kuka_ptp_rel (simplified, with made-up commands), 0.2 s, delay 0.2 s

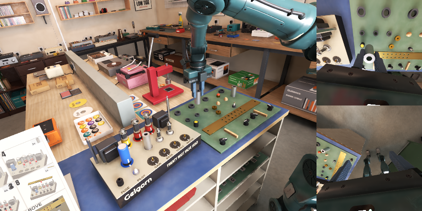R joints 102 12 -85 79 -80 99 -112, 481 -10 323, 0 0 -100, 0 -100 0, 110. L joints 27 121 -61 115 106 -52 32, 235 536 162, 0 0 -100, 57 -82 0, 27. Torso joints 501. Base. Camera -475 520 542, 82 24 -52, 21 -97 -12

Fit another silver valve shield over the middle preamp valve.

R: PTP_REL {A1 0.01, A2 0.03, A3 0.01, A4 0.06, A5 0.01, A6 0.00, A7 0.03}
L: PTP_REL {A1 3.51, A2 3.64, A3 -6.61, A4 -3.16, A5 4.08, A6 -0.18, A7 -6.41}
L: GRIP(15.5)
